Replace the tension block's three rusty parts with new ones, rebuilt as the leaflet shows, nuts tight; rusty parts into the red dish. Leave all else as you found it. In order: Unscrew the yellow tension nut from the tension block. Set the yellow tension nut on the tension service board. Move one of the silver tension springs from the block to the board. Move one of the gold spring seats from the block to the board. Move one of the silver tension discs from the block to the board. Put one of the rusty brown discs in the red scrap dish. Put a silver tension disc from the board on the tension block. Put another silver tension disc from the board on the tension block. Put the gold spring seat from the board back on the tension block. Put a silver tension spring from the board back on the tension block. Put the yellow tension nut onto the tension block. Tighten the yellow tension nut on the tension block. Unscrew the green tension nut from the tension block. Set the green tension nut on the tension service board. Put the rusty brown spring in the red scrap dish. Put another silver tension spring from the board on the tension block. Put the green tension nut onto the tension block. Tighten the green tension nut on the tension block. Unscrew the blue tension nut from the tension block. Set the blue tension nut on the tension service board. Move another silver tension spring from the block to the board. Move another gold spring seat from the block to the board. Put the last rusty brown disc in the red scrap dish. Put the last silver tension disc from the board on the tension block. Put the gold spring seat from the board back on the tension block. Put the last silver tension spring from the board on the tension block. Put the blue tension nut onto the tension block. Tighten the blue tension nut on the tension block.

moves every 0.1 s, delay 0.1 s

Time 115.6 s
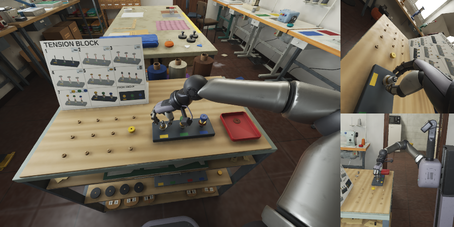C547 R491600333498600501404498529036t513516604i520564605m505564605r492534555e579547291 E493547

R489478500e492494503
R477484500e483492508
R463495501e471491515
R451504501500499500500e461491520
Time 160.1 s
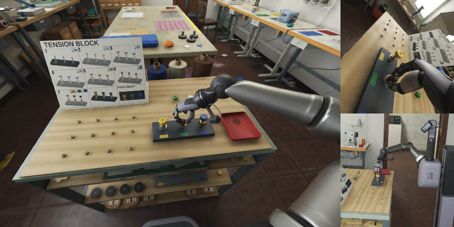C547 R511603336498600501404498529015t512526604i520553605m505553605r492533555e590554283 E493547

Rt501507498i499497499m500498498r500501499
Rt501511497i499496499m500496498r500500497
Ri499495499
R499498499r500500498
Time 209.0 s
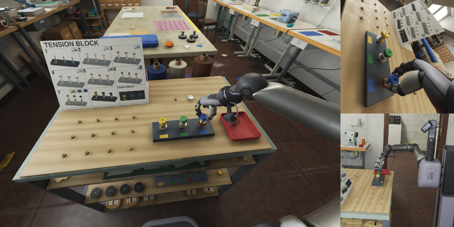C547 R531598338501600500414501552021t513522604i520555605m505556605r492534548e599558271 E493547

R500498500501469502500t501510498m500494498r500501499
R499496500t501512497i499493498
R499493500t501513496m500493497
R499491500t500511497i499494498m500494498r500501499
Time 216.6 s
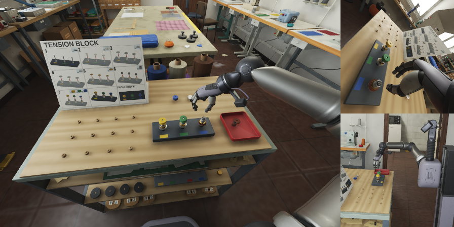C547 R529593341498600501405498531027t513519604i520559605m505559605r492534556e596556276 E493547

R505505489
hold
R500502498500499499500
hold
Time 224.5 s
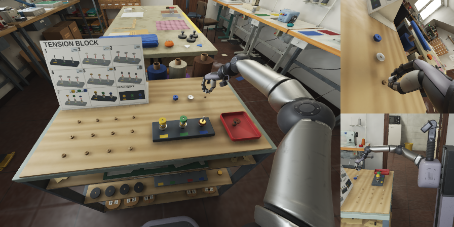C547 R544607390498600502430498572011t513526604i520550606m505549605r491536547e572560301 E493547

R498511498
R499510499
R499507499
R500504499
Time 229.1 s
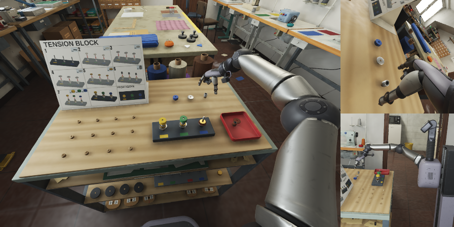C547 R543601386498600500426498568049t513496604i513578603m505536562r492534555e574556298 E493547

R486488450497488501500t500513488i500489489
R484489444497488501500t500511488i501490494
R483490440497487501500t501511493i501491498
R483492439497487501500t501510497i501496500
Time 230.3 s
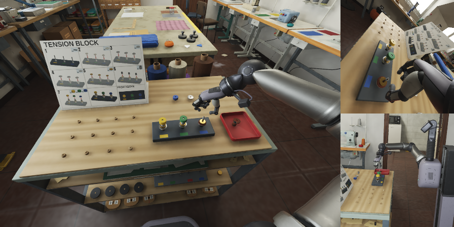C547 R531596340497599490405500531019t513517591i514560591m505537563r492534556e595555277 E493547

R498501495
hold
R499500499
hold
hold
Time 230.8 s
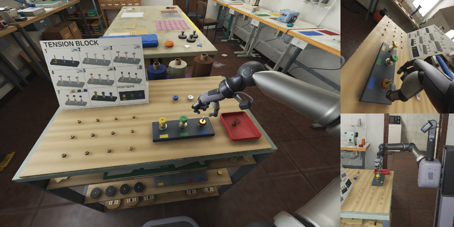C547 R530597339497599490404500529019t513518591i514561591m505536563r492534556e595556277 E493547

hold
hold
R499500500
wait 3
R499506500
R499512500
R500518499
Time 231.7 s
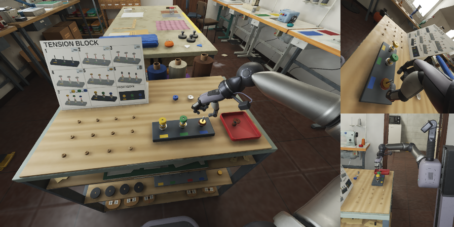C547 R530599339497599490404500529019t513518591i514561591m505536563r492534556e595556277 E493547

R500521499e503510502
R500519499
R499515500
R499509500
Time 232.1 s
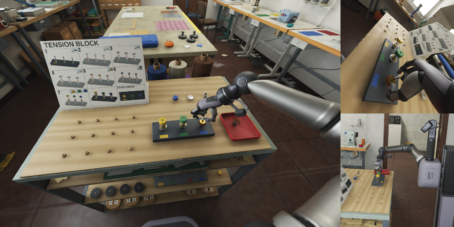C547 R531606339497599490404500529019t513518591i514561591m505536563r492534556e596559278 E493547

R499505499
R499502499
hold
hold
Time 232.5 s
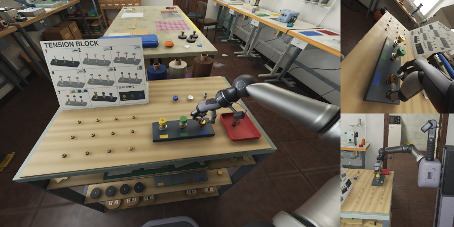C547 R531607339497599490404500529019t513518591i514561591m505536563r492534556e596560278 E493547

Rt501504500i500496500
Rt501505500i500495500
hold
Ri501495500
Rt500502500
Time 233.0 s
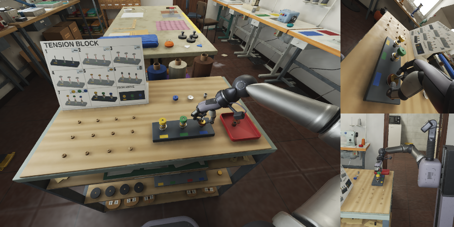C547 R531607339497599490404500529012t514522591i514556592m505536563r492534556e596560278 E493547

Rt500498499i500499499
Rt500501499i500497499m500500499r500500498
Rt501505498i501494498m500500497
Rt500506498i501493498r500500497
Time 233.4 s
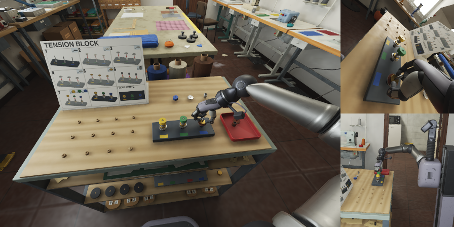C547 R531607339497599490404500529010t514522590i515554591m505536562r492534555e596560278 E493547

Rt500507498m500500497
Ri501493497m500500497r500500498
R499499500r500500498
R499497500m500500497r500500498
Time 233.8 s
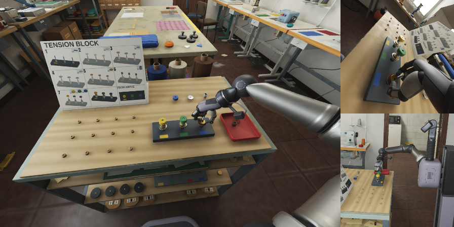C547 R531607339497599490404500529010t514523591i515554592m505536558r492534552e596560278 E493547

R499495500
R499492500m500500497r500500498
R499489499
R499487499
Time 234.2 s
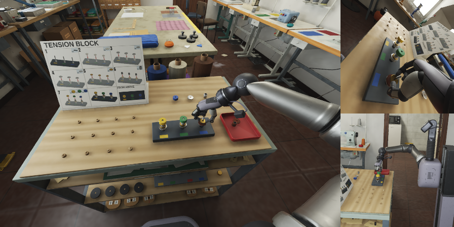C547 R531605339497599490404500529010t514523591i515553592m505536555r492534550e596559278 E493547

R499486499t500507497m500501498r500501498
R499485500
R499484500
R498483500
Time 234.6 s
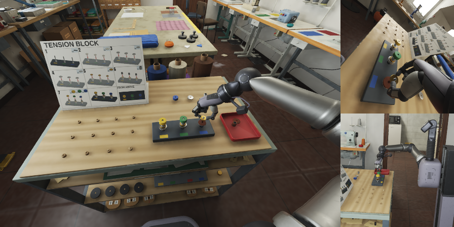C547 R530600339497599490404500529010t514523591i515553592m505537553r492535548e595558277 E493547

R491483499r500501499
R481483498500499500500
R466485498
R453487497
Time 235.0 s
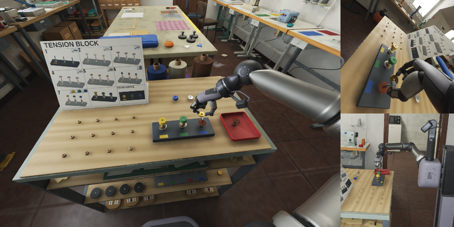C547 R525595339497599490404500529010t514523591i515553592m505537553r492536547e593554279 E493547

R442491497
R437494496500499500500
R435497496e465482525
R434500496e462485525
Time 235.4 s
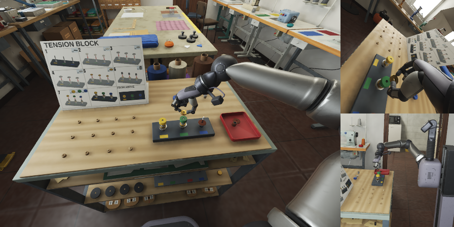C547 R505592337498599489404501528010t514523591i515553592m505537553r492536547e582546287 E493547

R435504496
R435507496500499501500
R436511496
R437515496
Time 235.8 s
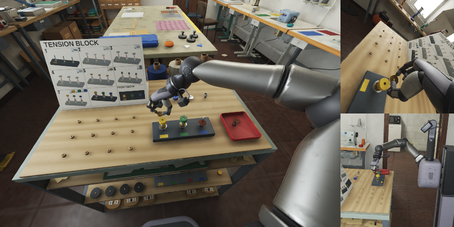C547 R483594336498599489404501527010t514523591i515553592m505537553r492536547e568541295 E493547

R440521496
R444526496500499500500
R455530497
R466533497
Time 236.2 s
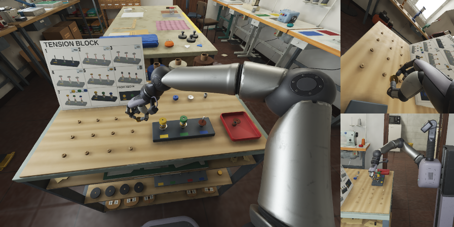C547 R464602335498599488403501526010t514523591i515553592m505537553r492536547e551541301 E493547

R478531498501499501500
R488528499
R494521499
R498514499
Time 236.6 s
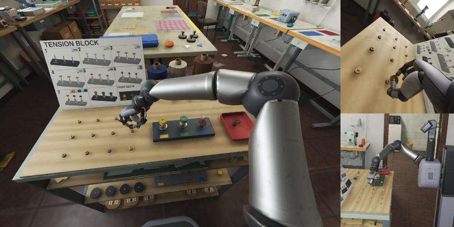C547 R458612335497599489403500525010t514523591i515553592m505537553r492536547e546545304 E493547

R499507499
hold
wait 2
R500500499
R500501499
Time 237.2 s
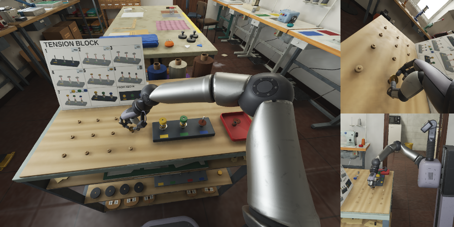C547 R458614334497599489403500525010t514523591i515553592m505537553r492536547e545546305 E493547

hold
R500502499
R500503499
R499503499
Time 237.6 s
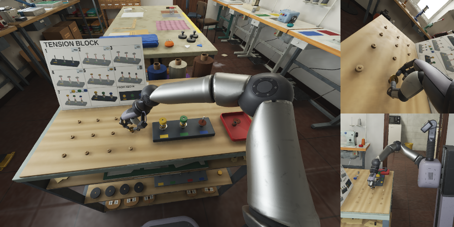C547 R458615334497599489403500525010t514523591i515553592m505537553r492536547e545546305 E493547

R499502499e501504502
hold
hold
hold
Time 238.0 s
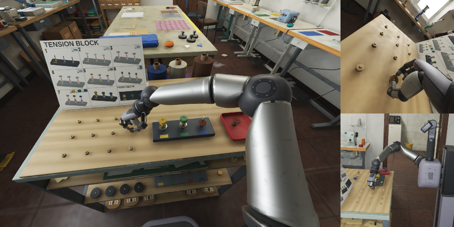C547 R458616334497599489403500525010t514523591i515553592m505537553r492536547e545547305 E493547

hold
R500500500
R500501500t500505498i501494498
Rt500502499i500498499
R499501499t500499500i500501500
Rt500498500i500502500
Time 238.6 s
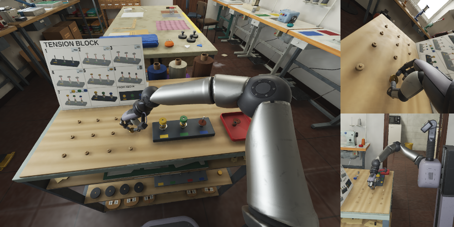C547 R458616335497599489403500525011t515523591i515554592m505537553r492536547e545547305 E493547

Rt500496501i500504500
Rt499495500i499507500m500499503r500499502
Rm500499506r500499504
Rt499499499m500499507r500499504
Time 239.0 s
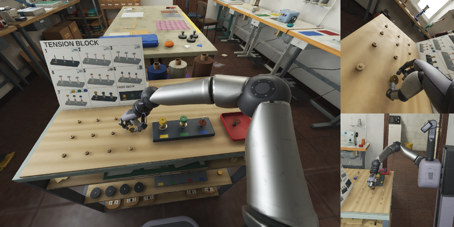C547 R458616334497599489403500525018t514518591i514560592m505536555r492535549e545547305 E493547

R500498499t500498499i500503499m500500505r500499505
R500493499t500496500i500505500m500500504r500499504
R500487499r500499504
R499480499i499503500
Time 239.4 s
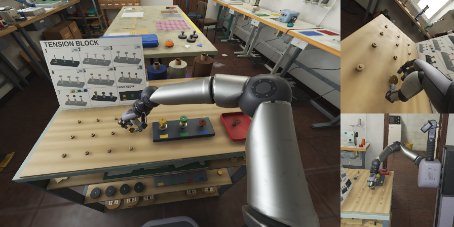C547 R458615334497599489403500525024t513514591i514565592m505536561r492534554e546546305 E493547

R499477500t500499500
R499478500
R500483499
R500490499
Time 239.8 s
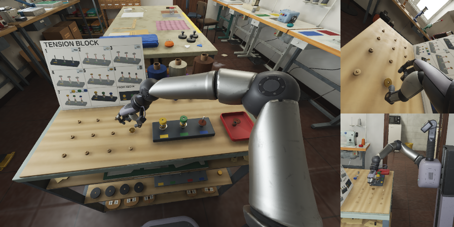C547 R458608334497599489403500525025t514513591i513566591m505536562r492534555e546544304 E493547

hold
hold
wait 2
Rt500498503i500503505m500500504
Rt500493509i501510511m499505519
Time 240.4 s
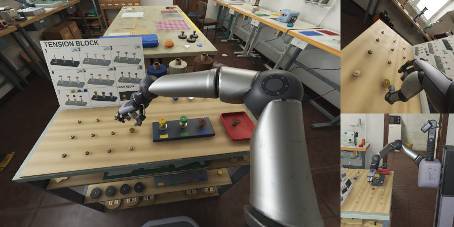C547 R458606334497599489403500525026t514513591i513566592m505536563r492534555e547543303 E493547

Rt501484513i503518513m499519536
Rt500480510i504518508m500546538
Rt501483504i505512502m501545525
Rt499491500i502504500
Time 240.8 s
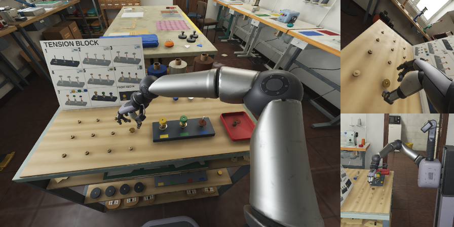C547 R458607334497599489403500525066t514496604i516586605m504563603r492534555e547543303 E493547

Rt499496499i503501500m501517500
hold
hold
R500494499i501501500m500502500
